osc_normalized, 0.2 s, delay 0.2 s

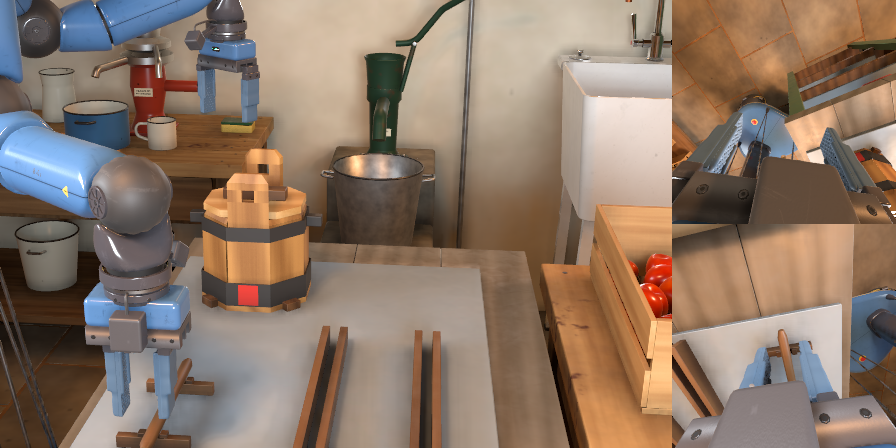R 152 -531 82, 0 0 -100, -83 56 0, 36. L 545 157 203, 0 0 -100, 34 -94 0, 94. Base. Camera -122 -1425 603, 46 82 -34, 88 -48 1

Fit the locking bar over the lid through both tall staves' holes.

[0.003, 0.001, -0.115, 0.000, 0.000, 0.000, 1.00, 0.000, 0.000, 0.000, 0.000, 0.000, 0.000, -1.00, 0.000, 0.000, 0.000]
